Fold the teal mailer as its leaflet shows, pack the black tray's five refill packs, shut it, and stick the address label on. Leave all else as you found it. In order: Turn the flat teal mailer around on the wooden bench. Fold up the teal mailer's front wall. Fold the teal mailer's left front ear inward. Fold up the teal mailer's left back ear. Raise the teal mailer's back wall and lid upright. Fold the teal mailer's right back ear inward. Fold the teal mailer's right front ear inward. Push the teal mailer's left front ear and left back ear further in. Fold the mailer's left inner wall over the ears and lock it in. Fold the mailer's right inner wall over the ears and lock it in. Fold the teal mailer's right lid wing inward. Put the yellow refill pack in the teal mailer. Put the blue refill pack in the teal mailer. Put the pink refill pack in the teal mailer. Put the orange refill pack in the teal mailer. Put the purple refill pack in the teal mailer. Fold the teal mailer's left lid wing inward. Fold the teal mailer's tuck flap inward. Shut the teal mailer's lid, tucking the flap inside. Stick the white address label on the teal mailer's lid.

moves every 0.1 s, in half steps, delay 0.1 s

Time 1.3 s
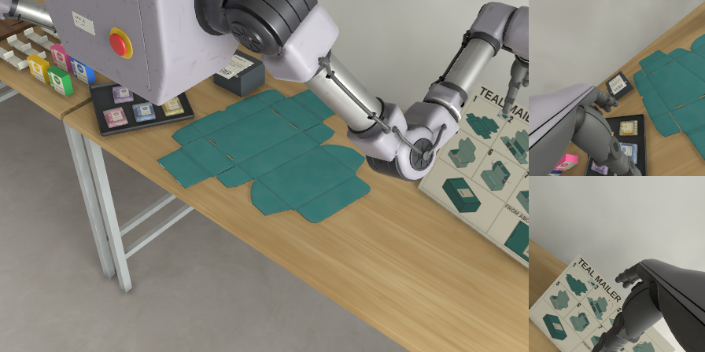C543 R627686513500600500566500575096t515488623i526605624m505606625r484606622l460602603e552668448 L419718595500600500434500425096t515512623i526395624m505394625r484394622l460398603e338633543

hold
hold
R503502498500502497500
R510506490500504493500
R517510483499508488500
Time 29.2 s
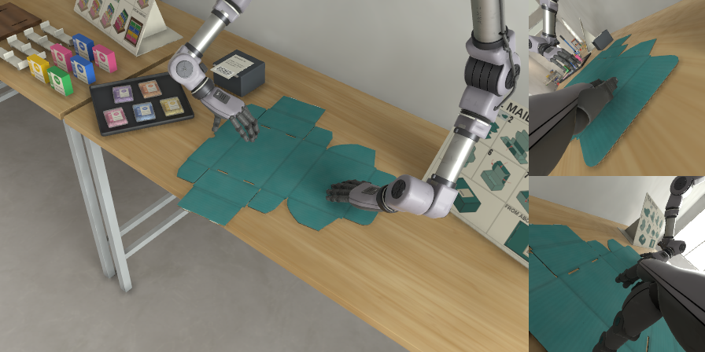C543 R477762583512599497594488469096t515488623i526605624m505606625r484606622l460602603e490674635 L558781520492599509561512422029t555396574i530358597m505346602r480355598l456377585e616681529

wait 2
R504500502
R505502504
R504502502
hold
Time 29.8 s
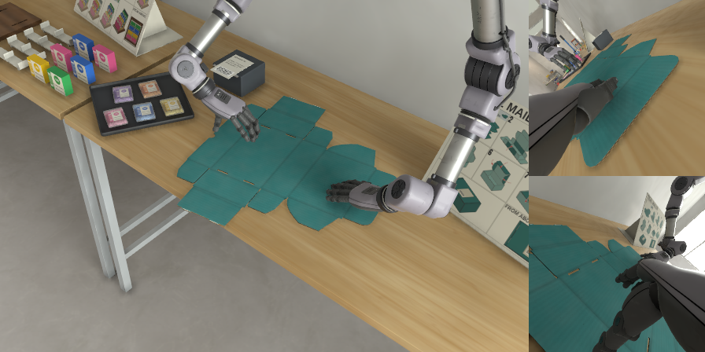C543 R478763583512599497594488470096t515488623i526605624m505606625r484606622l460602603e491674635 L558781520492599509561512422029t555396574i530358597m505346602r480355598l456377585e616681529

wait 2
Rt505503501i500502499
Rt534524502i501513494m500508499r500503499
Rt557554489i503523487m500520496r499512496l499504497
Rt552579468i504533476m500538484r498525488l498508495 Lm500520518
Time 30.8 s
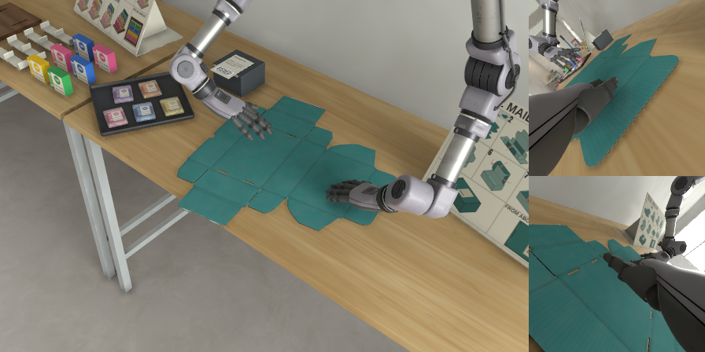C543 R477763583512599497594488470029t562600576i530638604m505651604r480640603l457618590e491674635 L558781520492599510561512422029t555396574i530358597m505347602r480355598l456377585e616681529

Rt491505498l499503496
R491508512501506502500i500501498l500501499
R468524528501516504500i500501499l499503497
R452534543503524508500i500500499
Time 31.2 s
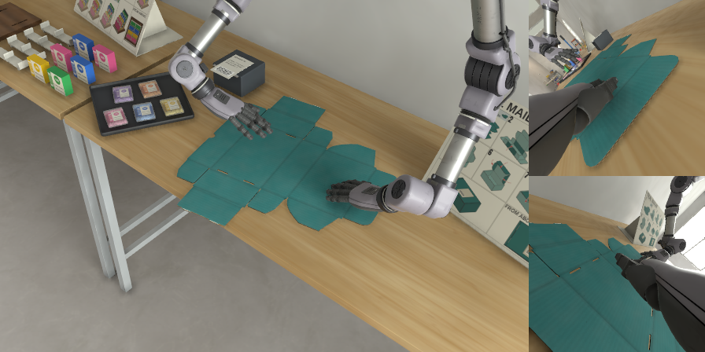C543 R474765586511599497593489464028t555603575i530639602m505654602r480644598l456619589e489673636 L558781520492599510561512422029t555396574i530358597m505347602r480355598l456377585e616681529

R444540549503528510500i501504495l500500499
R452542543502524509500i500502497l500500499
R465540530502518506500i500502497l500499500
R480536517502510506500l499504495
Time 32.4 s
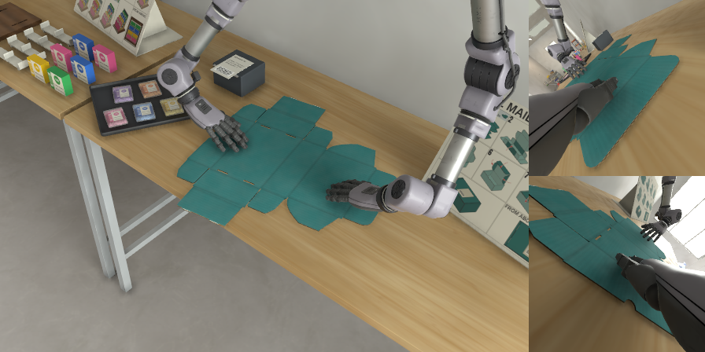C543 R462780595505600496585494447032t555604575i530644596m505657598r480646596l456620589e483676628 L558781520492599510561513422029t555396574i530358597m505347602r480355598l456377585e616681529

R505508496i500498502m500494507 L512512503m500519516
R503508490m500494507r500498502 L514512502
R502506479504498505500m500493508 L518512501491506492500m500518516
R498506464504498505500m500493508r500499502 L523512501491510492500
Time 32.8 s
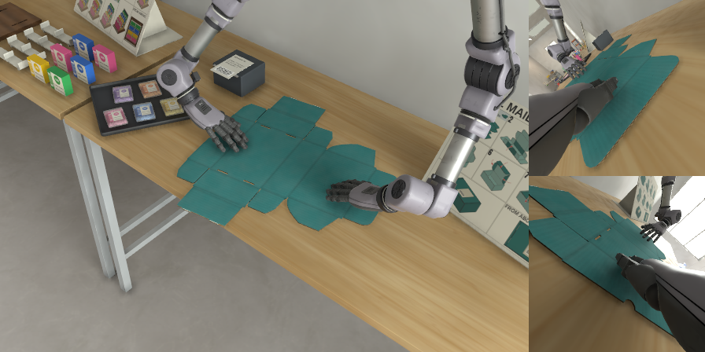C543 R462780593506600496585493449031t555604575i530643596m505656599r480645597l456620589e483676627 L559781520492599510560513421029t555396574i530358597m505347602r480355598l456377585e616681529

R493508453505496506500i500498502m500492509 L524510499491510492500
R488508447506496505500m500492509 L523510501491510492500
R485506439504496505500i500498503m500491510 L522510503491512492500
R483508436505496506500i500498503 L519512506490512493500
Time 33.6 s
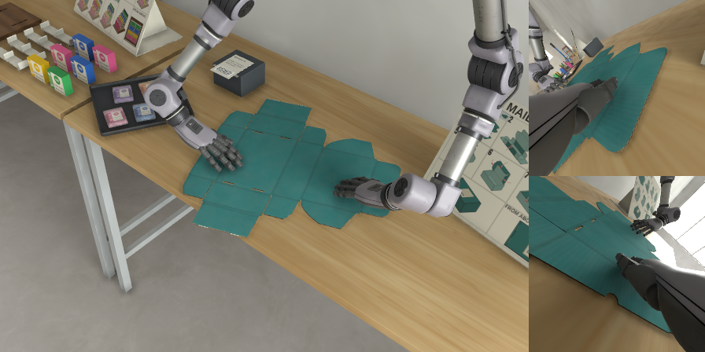C543 R457780570506600496591493459030t555604575i530643597m505655600r480645597l456620588e477680610 L563781523493599510551512415029t555396574i530358597m505347603r480355598l456377585e618680530

R495508459505496506500m500489512r500499501 L512512531491512492500
R499508468505498506500m500489512r500499501 L513512528490510493500
R501508477i500499501m500488512 L512512523490510493500
R501508484506502508500m500488512 L510512517m500517515
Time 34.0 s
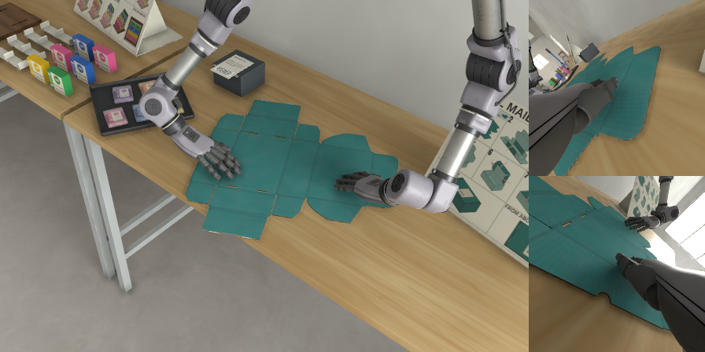C543 R456780564507600496592492463030t555604575i530642598m505655601r480644598l456620588e475681604 L563781528493599511547513413029t555396574i530358597m505348603r480355598l456377585e617680532

R500508490506502508500 L508512511
R500510493m500488512 Lm500516515
Rm500488512r500500499
Ri500500499m500487513l500499501 Lm500515514
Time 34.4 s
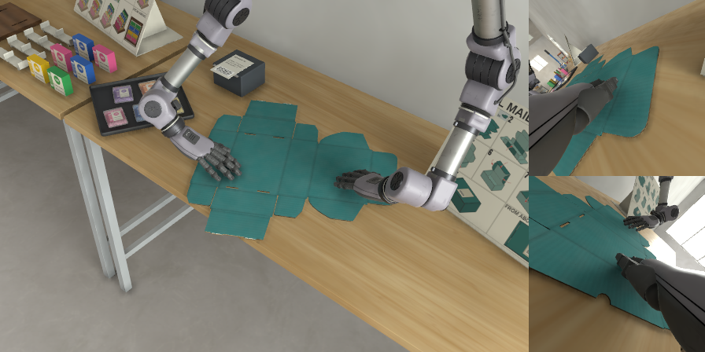C543 R456780564507600497593492464030t555604575i530642598m505654601r480644598l456620588e475681603 L563781528493599511547513413029t555396574i530358597m505348604r480355598l456377585e617680533

Rl500502497
Rr500501500 L510510507
R500512497i500501500r500500501 L510504507m500515513
Rr500500501 L509502506
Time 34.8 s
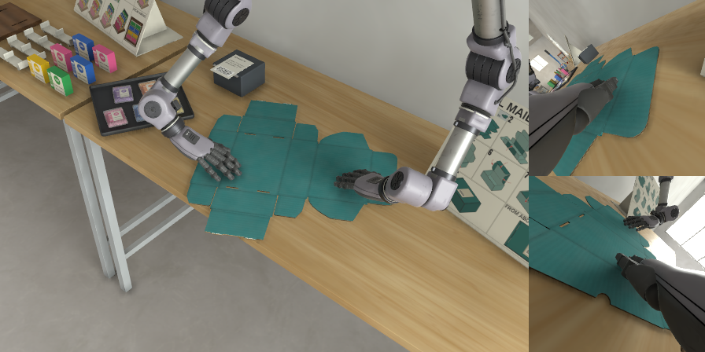C543 R456780564507600497593492464030t555604575i530643597m505655600r480645597l456620589e475681603 L563780528493599510547512413028t555396574i530358597m505350606r480355598l456377585e618679533

Rm500486514 Lm500514512
L511508505
Rm500485514 Lm500512510
Rr500501499
R501512492m500485515 L510508503m500511509
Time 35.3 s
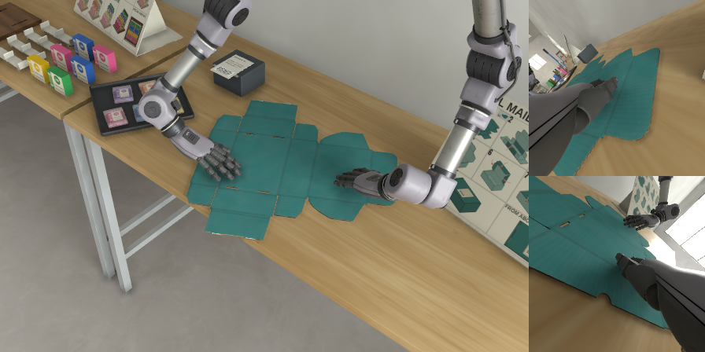C543 R456780564508600497593492463030t555604575i530643597m505654601r480646597l456620588e475681603 L563780528494599509547511413027t555396574i530358597m505351606r480355598l456377585e618679534

R501512487m500485515 L511504502492506493500m500509508
R502512479r500499501 L510504500
R502512469504502509500m500484515 L508506497492506496500m500508507
R502512459i500499500 L506506495492508496500m500507506
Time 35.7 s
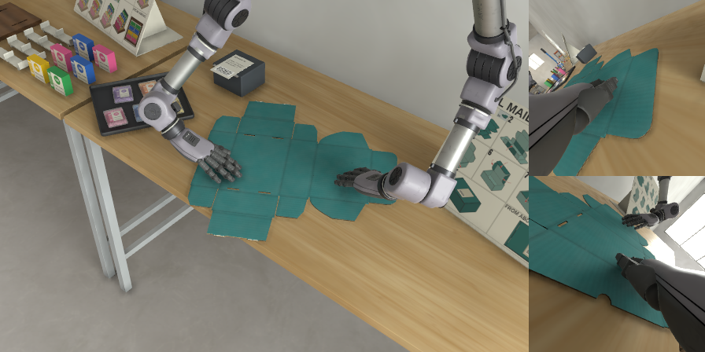C543 R457781560508600496593491464031t555604575i530644597m505655600r480645597l456620588e474681600 L563779528495599509546510412027t555396574i530358597m505351606r480355598l456377585e618679534

R502512449507502510500m500483516 L505506494494508495500m500506506
R505512439507502510500i500500499 L503506498495508496500m500506506
R506512436505502511500i500500501m500483516 L502506499495508496500m500506505
R512512439505502511500i500501500 L500504507495508496500m500505505
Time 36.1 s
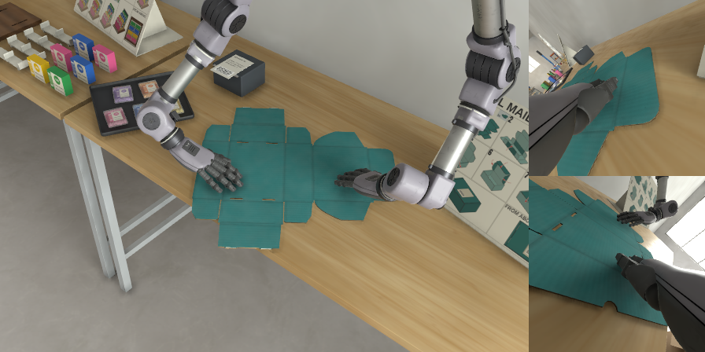C543 R458781548508600496594491466030t555604575i530644597m505654601r480645598l456620588e473681592 L563780528496600508542509410028t555396574i530358597m505349605r480355598l456377585e617680533

R517512443507502510500m500482516 L501504514495510496500
R524512448507500510500 L501504529495510496500
R531512458505500511500 L502504540495510496500m500504504
R540514470505500511500m500483515l500499501 L508506551495510496500m500503503
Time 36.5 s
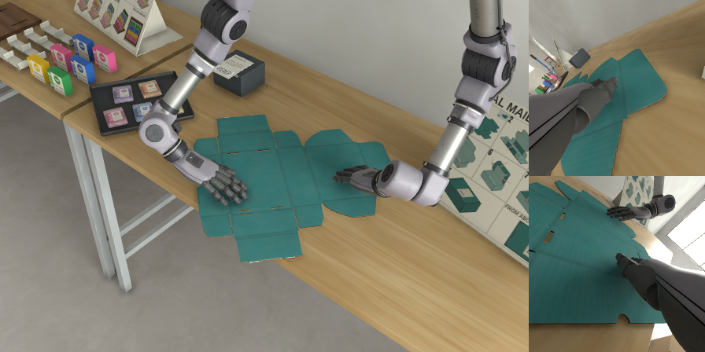C543 R463780538508600496595491469029t555604575i530644597m505652603r480645598l456620588e475682585 L562779534496600508537509407028t555396574i530358597m505349604r480355598l456377585e616679537

R552516479505500511500m500483515l500502497 L509506560496510498500m500502503
R559516486508500511500 L509504563496510498500m500502503
R564516493508498511500 L508502566495510496500m500503503
R567516493m500484514 L507502557495508496500
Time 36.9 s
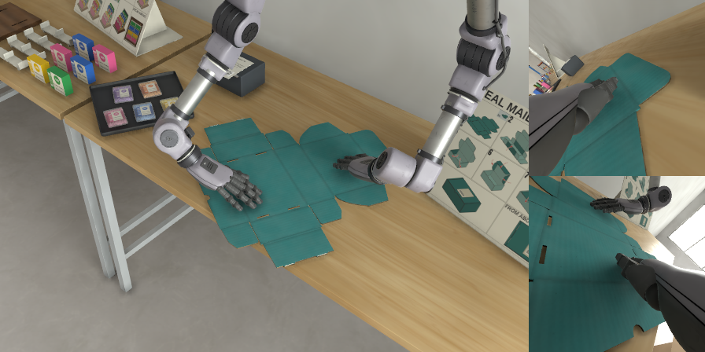C543 R473780535509600496595491471029t555604575i530644597m505652603r480645598l456620589e483685586 L563780545497600508531509405029t555396574i530358597m505347603r480355598l456377585e614677545

R568516492505496511500 L508504548498508497500m500503503
R566516489m500485514 L508504538498508497500
R562516487507496512500 L505502531496506498500m500503503
R561516485m500486513 L503502525497506500500
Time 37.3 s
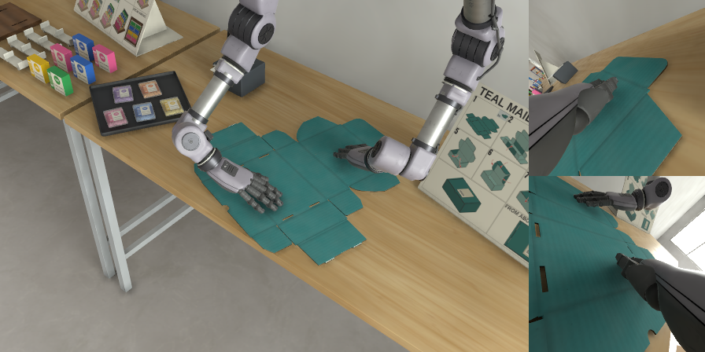C543 R487780532509600496596490474029t555604575i530644597m505652603r480645598l456620588e492686587 L563780555497600508526509404029t555396574i530358597m505347603r480355598l456377585e613675551

R555514484507498512500m500486513 L503502515496506498500
R545514487507498512500m500487513 L502502509496504498500
R539516489 L500502507496504498500
R530516493 L501502504m500503503
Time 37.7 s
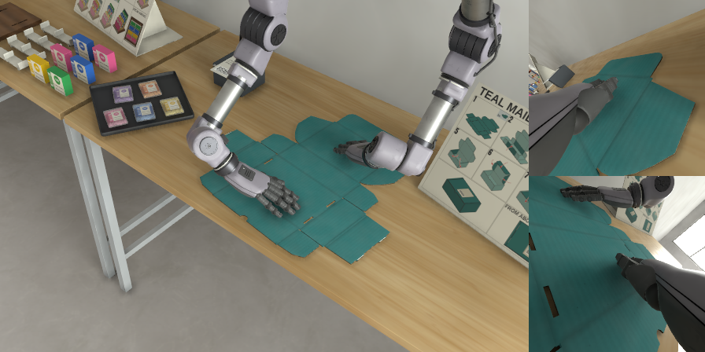C543 R495780528509600497596491475030t555604575i530644597m505654602r480645598l456620588e498687585 L563780557498600508523508403029t555396574i530358597m505347602r480355598l456377585e611674552

R521514495505498511500m500488512
R514514499
Lm500503504
hold
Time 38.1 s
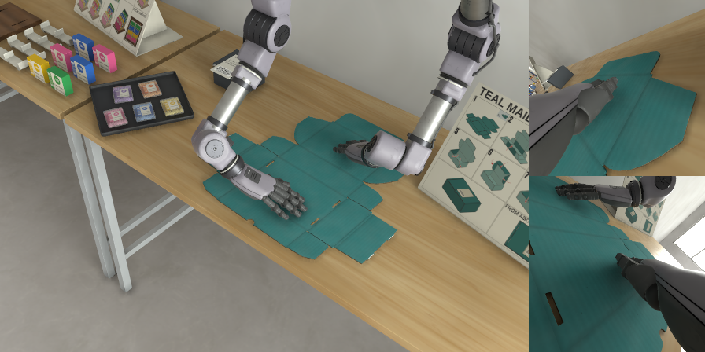C543 R496780528509600497597490476030t555604575i530644597m505654602r480645598l456620588e499687584 L563780557498600508523508403029t555396574i530358597m505347602r480355598l456377585e611674552

hold
R507484502 L499470498499498498500
R506454498504498512500 L494444492500494500500m500503503
R495438479503490508500m500491507l500499501 L483460480505484504500m500499499
R478434457502482499500m500504495l500502497 L467490465509474506500m500497497
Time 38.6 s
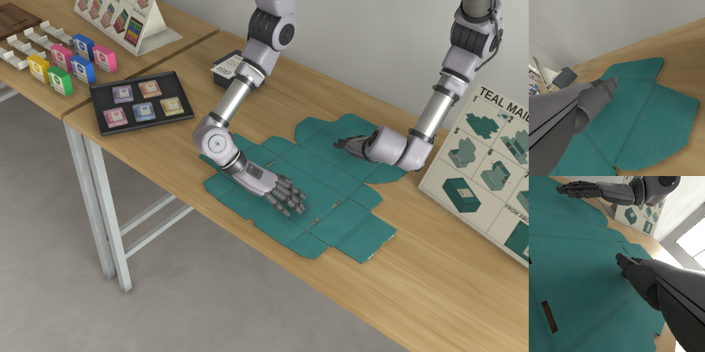C543 R496772527506600498598493479024t555604575i530644597m505641614r480645598l456620589e503688587 L561772555496599510528510405028t555396574i530358597m505349605r480355598l456377585e614672555

R468442436500476493500m500510490 L457506452512468506500
R470456435501472492500m500510491 L460512455515468507500
R476468443501474492500m500506494 L462516456514468509500m500500499
R480476455500482493500 L461516454512466509500
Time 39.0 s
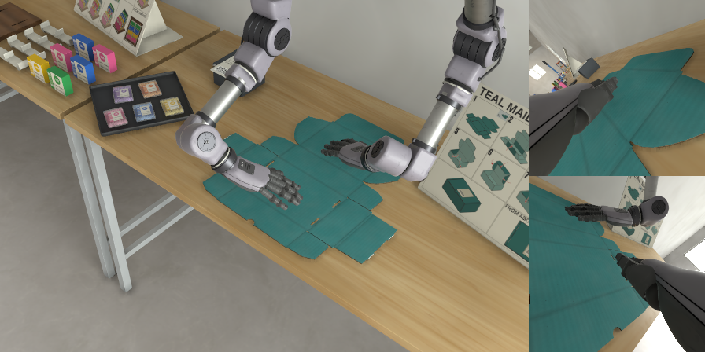C543 R490762513512599500599488498030t555604575i530644597m505652603r480645598l456620588e495685572 L552774545488598518549522416029t555396574i530358597m505347603r480355598l456377585e612677545

R489488478499490496500 L462514458513468508500
L463514463513470508500
L469512468510474507500
L477510475508480504500
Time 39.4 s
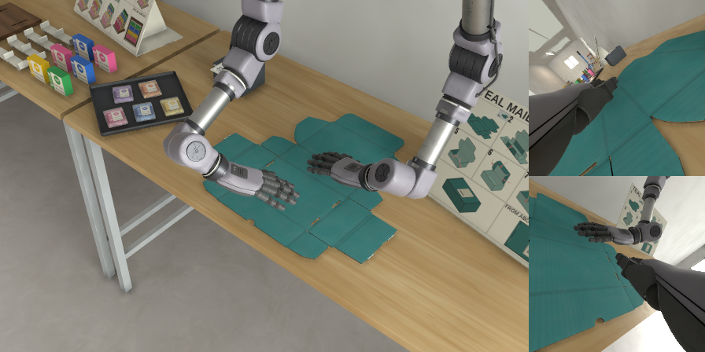C543 R489760510514599500599486503030t555604575i530644597m505653602r480645598l456620588e492684568 L543777537477595523565532432029t555396574i530358597m505347602r480355598l456377585e609681538

L488506487504490502500
hold
hold
hold
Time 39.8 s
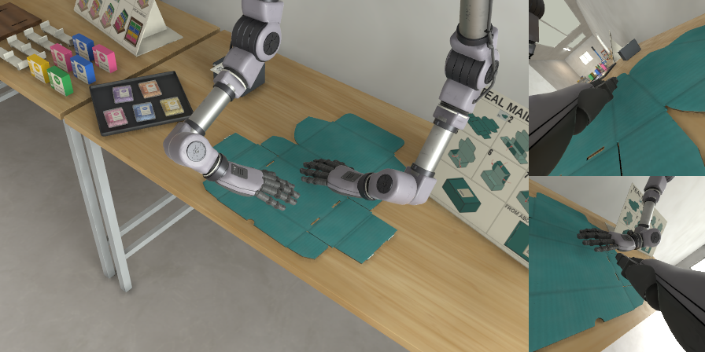C543 R489760510514599500599486502030t555604575i530644597m505653602r480645598l456620588e492684568 L542778535476594524568534435029t555396574i530358597m505347602r480355598l456377585e608682537

hold
R497500500
hold
R497500500
hold
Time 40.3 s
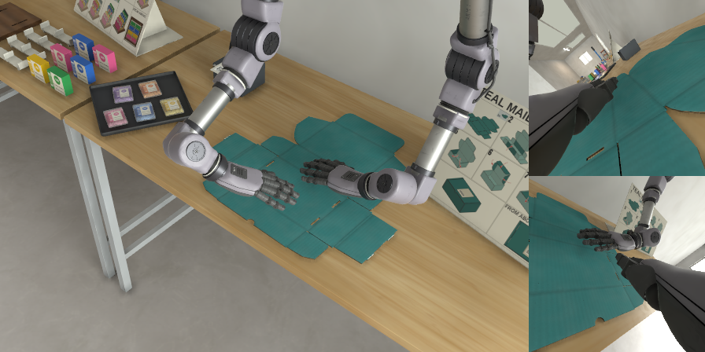C543 R489760510514599500599486502030t555604575i530644597m505653602r480645598l456620588e492684568 L542778535476594524568534435029t555396574i530358597m505347602r480355598l456377585e608682537

hold
Rl499504496
Rt511493504i500495505m500493507r500498502
Rt523468520i498484516m500455524r503476517l502493506
Rt513438538i497475521m500409508r507426518l509458520
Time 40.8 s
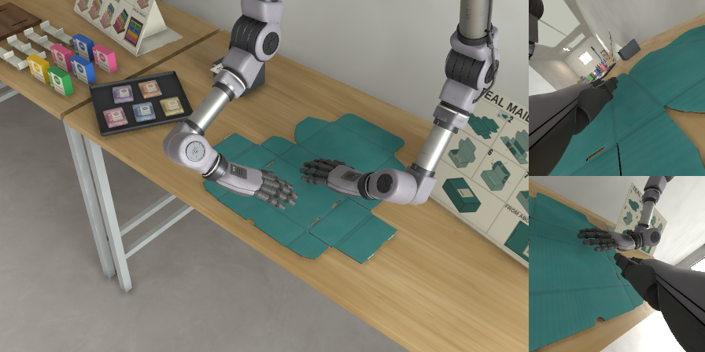C543 R489760510514599500599486502029t568594581i530637604m505638615r481638604l456621587e492684568 L542778535476594524568534435029t555396574i530358597m505347602r480355598l456377585e608682537

Rt479416544i497469520m500406469r508403481l516424502
Rt441416529i497476513m500443449r506428453l514429467
Rt447445510r502472454l507461459
Rt473473499r500496479
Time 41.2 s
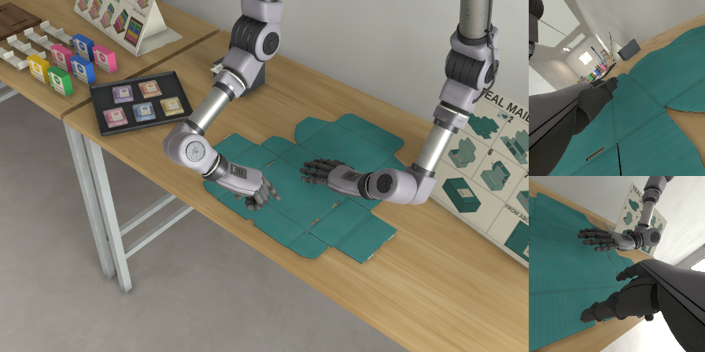C543 R489760510514599500599486502063t526497626i526606624m505544577r489540574l473538569e492684568 L542778535476594524568534435029t555396574i530358597m505347602r480355598l456377585e608682537

Rt489490497r500500492
Rl500500496
Rl500501496
hold
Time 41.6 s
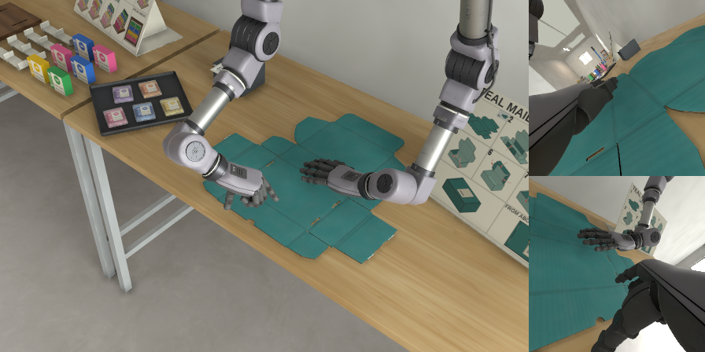C543 R489760510514599500599486502072t516487623i526605625m505544575r489540566l473538559e492684568 L542778535476594524568534435029t555396574i530358597m505347602r480355598l456377585e608682537

hold
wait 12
R500506500t499506502i499495501 L500524500
R502510499t499510502i499492501 L500548497498498501500
R499510498t500512501i499490500 L500550497
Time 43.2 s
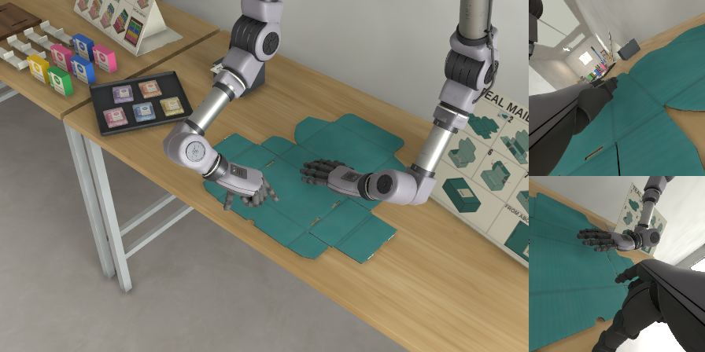C543 R489761510514599500599486502066t515491624i525601626m505544575r489540566l473538559e491683568 L542781535475594524568534435029t555396574i530358597m505347602r480355598l456377585e604683534

R500512500t500510499i499490500 L502540499500500500500
R501514502t500509495i499490495 L500534500
R503514500t500509491i499490491 L500532500i500499500r500503503
R500512500t500509487i499491487 Li500502504m500501502r500504504l500501500
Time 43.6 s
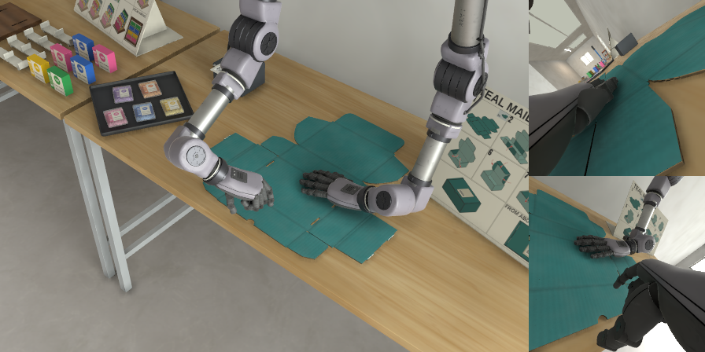C543 R489764510514599500599486502041t515508620i524584621m505544575r489540566l473538559e490683566 L542789535472593526567538436033t555396574i531354592m505343597r480352594l455376584e598686527

R500512500t500508491i500496495 L501520502t503501500r500504504
R500512500t500507499i499494499m500500498r500500499l500500499 Lm500503504
R500510500t500500499i500500498m500500499r500500501l500500501 Lt502501501m500505506l500502502
R500508500t500501498i500499497r500500501l500500501 Lm500506507l500501501
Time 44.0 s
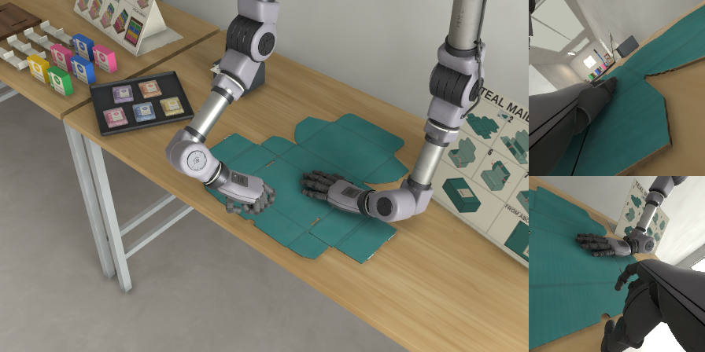C543 R489767510514599500599486502030t515516613i524577615m505544574r489540565l473538559e489682565 L542789535471592527567539437033t555396574i531353593m505343597r480352593l455377584e598686526

R500508500t501507498i500493499m500500499r500501499l500500499 Li499504505m500506508l500502502
R500508500t500499499i500500499m500500501r500501500l500500499 Lm500506508l500501500
R500506500501500502500t500499500i500500499m500500501 Lt501500501i499505505m500507509r500504505l500502501
Rt500505499i500495497m500500498r500500498l500500499 Li499505506m500506507l500501500
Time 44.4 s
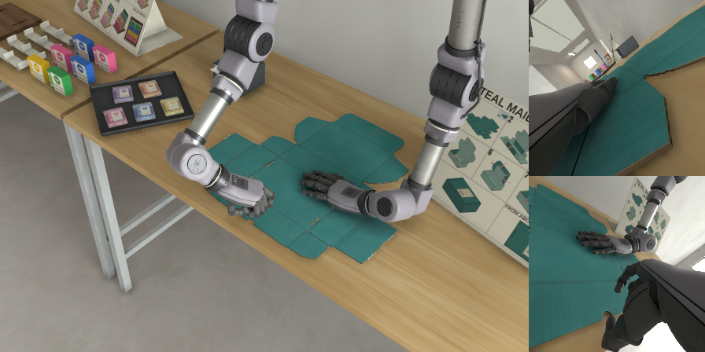C543 R489768510514599500599486502027t516517611i523575612m505544574r489541566l473538559e488682564 L542789535471592527566540437033t555396574i531354594m505343598r480353594l456377585e598686526

Rt500498498i500502498m500500501r500499500l500500501 L503518500i499507507m500506507l500502500
Rt500501498i500499498m500500501l500500501 Li499507508m500508509r501505506l500501499
Rt500496498i501504499 Li499507508m500508509r501506507l500499497
Ri500502500 Lm500508509l500500498
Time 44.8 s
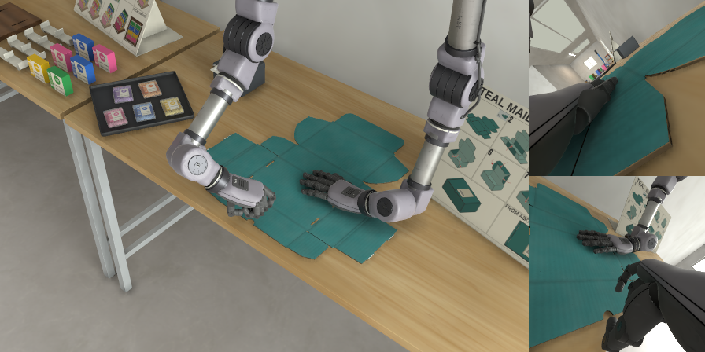C543 R489769510514599501599486502026t516518609i523575610m505544574r489540566l473538559e488682564 L541789535471592527566540437032t555396575i531355594m505344599r480353595l456378584e597686526

Li499508508m500508508r501507507l500502502
Lt501500500i499508509m500509509r501507508l500501502
Li499508509m500508508l500501503
Lm500509509l500500501
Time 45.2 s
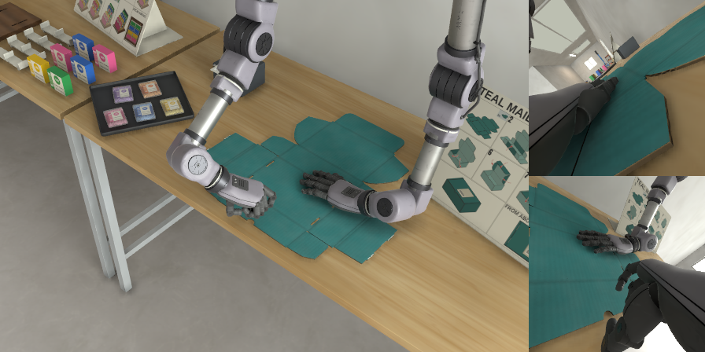C543 R489769510514599501599486502029t516516608i524577610m505544574r489540566l473538559e488682564 L541789535470591527566541437031t556396575i530355595m505345600r480354596l456378585e597686526

Lt502501500i499509510m500507506r501507508l500501502
Lm500508507
Lt501500500i499510510m500507506r501508509
R500510500 Lm500506505r501508509l500500501
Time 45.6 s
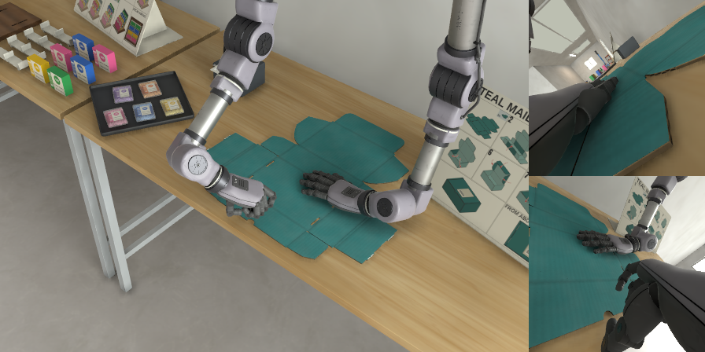C543 R489769510514599501599486502029t516516608i524577610m505544574r489540566l473538559e488682564 L541789535470591527566540437031t556396574i531355595m505345599r480354596l456378585e597686526

R500528500 Li499511511m500507505
R500534500 Lt502501500m500507506r501508508
R500526500 Lt501500500m500507508l501503503
R500514500 Li498512512m500507508r501509509
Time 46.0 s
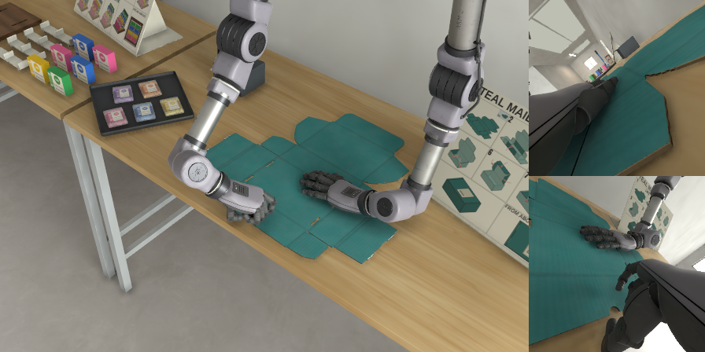C543 R489774510514599501599486502029t516516608i524577610m505544574r489540566l473538559e483679559 L541789535470592527566540437031t556396574i531355595m505346598r480354596l456378585e597686526

Lm500507509r501510510l500502502
R502500503 Lt502501500i498512513m500508509l500501500
R508500507499500498500 Lt501501500m500508509l500501500
R510500510 Li498513513m500508509r501510510l500501500
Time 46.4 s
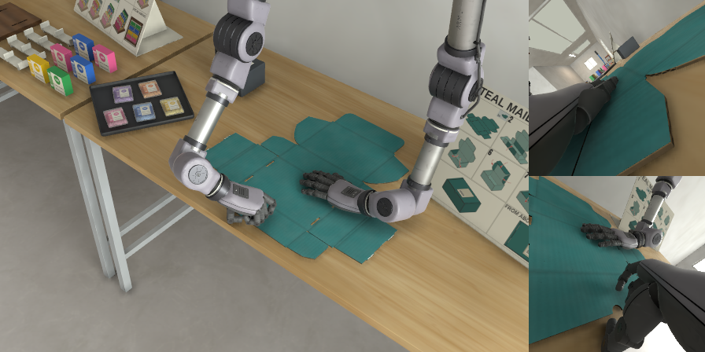C543 R490775511514599500599486502030t516516608i524577610m505544574r489540566l473538559e483679559 L541789535470591527566541437031t556396574i530356596m505346600r480355596l456379585e597686526

R510500510 Li498512512l500501501
R511500512 Lt500500501m500509510r501510510l500500501
R511500512t501501500 Lt498499500i498513512
R514502512 Lt500499500m500509510r501510510l500501501
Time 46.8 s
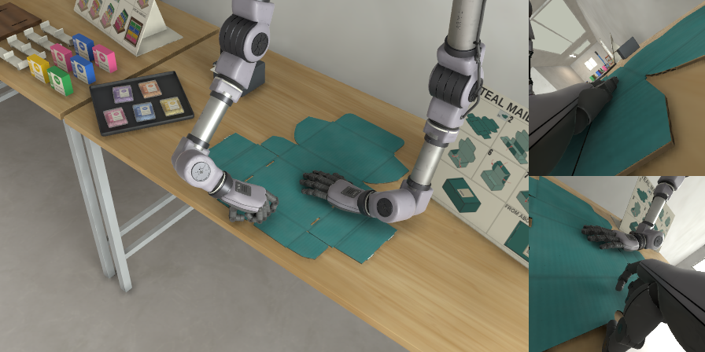C543 R491775512514599500599486503031t513514609i524577610m505544574r489540566l473538559e486681563 L541789535470591528566541437030t556396574i530356596m505346600r480355597l456378586e597686526

Li498513513m500509510l500499500
R512502509502502499500t504503499 Lr501510510
Rt505503499 Lt499500500m500509510
Rt505504498 Lt500500501i498514513m500510511r501510511
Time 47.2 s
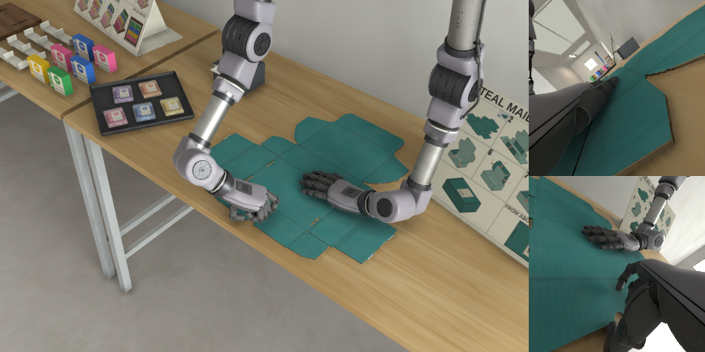C543 R491775512513599499599487502032t512514610i524577610m505544574r489540566l473538559e487681564 L541789535469591528565541437031t556396574i530356596m505346601r480355597l456377585e597686526

Rt506505498 Lt499500501
R510502507 Lt501500500l500500499
R512496509t507505497 Lt499500500i498514513m500509510r501509509
R513492511t507505497 Lt499500500l500501500
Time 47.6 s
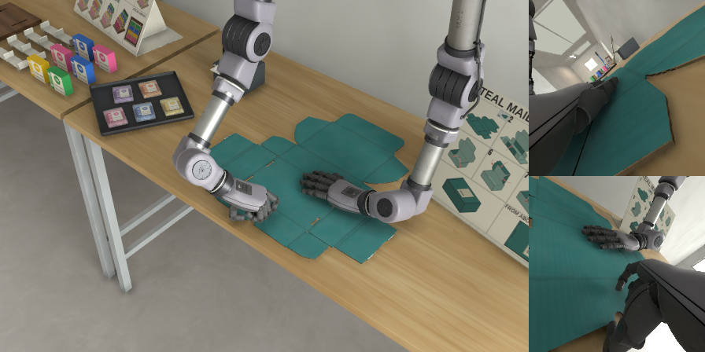C543 R491773512513599499599487503031t514515609i524577610m505544574r489540566l473538559e487682564 L541789535469591528565541437030t556397575i530357597m505346602r480355598l456378585e598686526

R514488512t507505497 Lt501500500m500510510
R515486514 Lt498499500m500511511l500500501
R516484515t507505497
R519482516 Lt499500500m500510510
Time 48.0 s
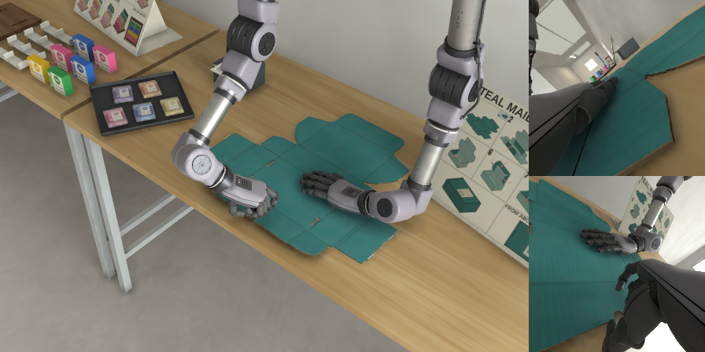C543 R491769512513599499599487503030t515515609i524577610m505544574r489540566l473538559e490683567 L541789535469591528565541436030t555396575i530357597m505346602r480355598l456378585e598686526

R521478519t507505496
R525476521 Lt501500500m500509509r501508508
R528476524
R532476526t506503497 Lm500510510r501508508
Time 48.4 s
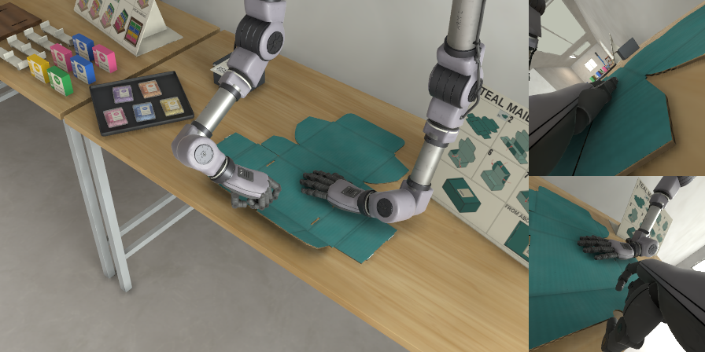C543 R493763515513599499599487503027t517518607i524577610m505544574r489540566l473538559e496685572 L541789535469591528565541436030t556396575i530357597m505346601r480355598l456378586e598686526

R533478528t505502498
R518488514t504501499
R489504485t502499500 Li498514513
R470526465t501498500
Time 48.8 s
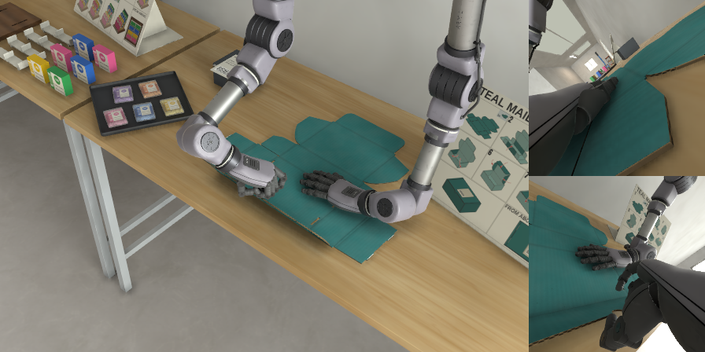C543 R494762515514599500599486502026t521519606i524577610m505544574r489540566l473538559e498686574 L541789535469591528566541437030t556396575i530357597m505346601r480355598l456378586e597686526

R463544460t496497502
R483550483t495497502
R502542503
R519514519 Lm500511510
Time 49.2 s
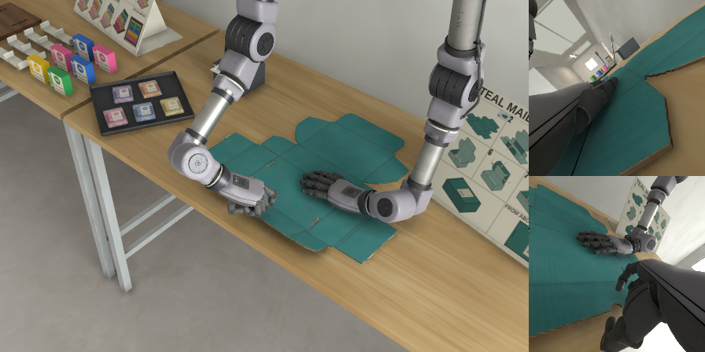C543 R490770511514599501599486502029t516516608i524577610m505544574r489540566l473538559e488682564 L541789535469591528566541437030t556396575i530357597m505346601r480355598l456378586e598686526

R527474527
R537454537 Lr501509508
R546458546 Lm500512511
R553470553 Li498515514m500510511
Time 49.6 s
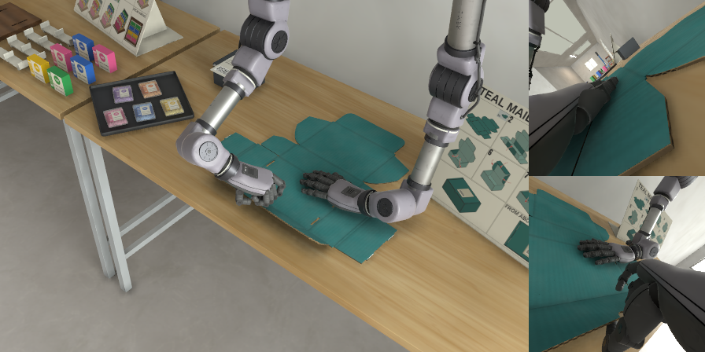C543 R497763519514599500599486502030t514515609i524577610m505544574r489540566l473538559e501686577 L541789535469591528565541437030t556396575i530357597m505347601r480356597l456378586e597686526

R557488555 Lr501509509
R556502556502502499500t502501499 Lm500511511r501510509
R545514549502508499500
R531520539502516499500t503501499
